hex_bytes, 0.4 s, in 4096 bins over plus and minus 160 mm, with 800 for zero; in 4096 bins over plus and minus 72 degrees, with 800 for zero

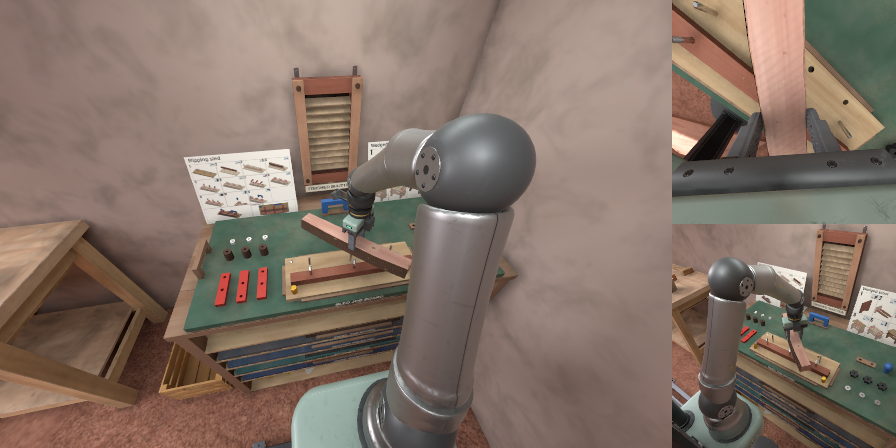R 67 541 491, 0 100 0, 56 0 83, 50. Base. Camera 718, 0 69 72, 100 0 0

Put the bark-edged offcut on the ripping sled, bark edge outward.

6736BB8027FE7FF574A23800800800
